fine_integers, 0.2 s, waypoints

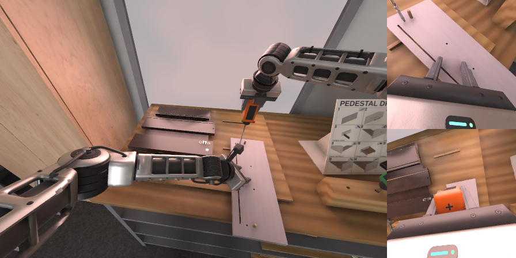R 572 -269 236, 38 -10 -92, -25 -97 0, 42. L 409 -223 47, 26 -70 -67, -95 -32 -3, 44. Base. Camera 121 -7 542, 75 -8 -66, -10 -99 0
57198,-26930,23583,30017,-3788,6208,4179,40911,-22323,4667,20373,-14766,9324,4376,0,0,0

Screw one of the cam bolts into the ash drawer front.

57274,-27099,23125,30038,-3841,6193,3178,40871,-21783,2824,20758,-14699,8730,4379,-1,-3,-1
